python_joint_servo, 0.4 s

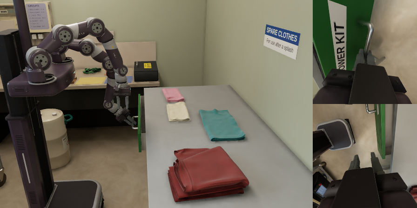R joints -27 51 17 91 -1 21 -61, 429 -2 899, -1 -1 -100, 100 -1 -1, 36. L joints 3 99 18 76 -3 -58 -90, 475 203 680, 70 -1 -71, -71 -1 -70, 12. Torso joints 816. Base. Camera 563 -1514 1534, 4 92 -38, 100 -5 -2
right.servo_j([-0.473, 0.895, 0.300, 1.585, -0.012, 0.367, -1.072])
right.gripper.move(0.036)
left.servo_j([0.057, 1.724, 0.321, 1.323, -0.055, -1.009, -1.576])
left.gripper.move(0.012)
torso.move(0.816)
base.move(0.000, 0.000, 0.000)

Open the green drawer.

right.servo_j([-0.473, 0.895, 0.301, 1.586, -0.013, 0.364, -1.071])
left.servo_j([0.074, 1.712, 0.420, 1.406, -0.062, -1.177, -1.603])
left.gripper.move(0.000)
